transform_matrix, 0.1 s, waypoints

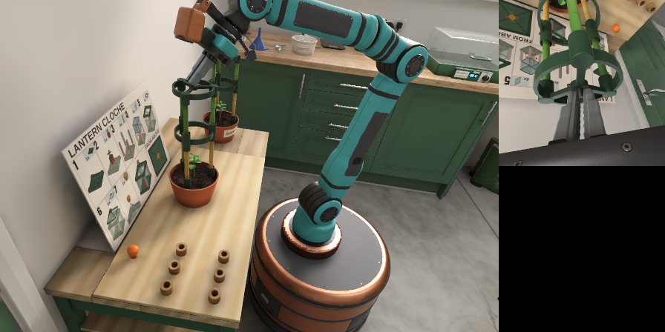R 503 276 387, 48 39 -79, -63 78 0, 6. Camera 282 994 675, 7 -81 -58, -98 -15 10
matrix: -0.614 -0.625 0.482 0.503 -0.490 0.780 0.388 0.276 -0.619 0.002 -0.785 0.387; gripper: 0.006

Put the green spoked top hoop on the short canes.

matrix: -0.617 -0.621 0.484 0.503 -0.487 0.784 0.385 0.276 -0.619 0.002 -0.786 0.376; gripper: 0.000
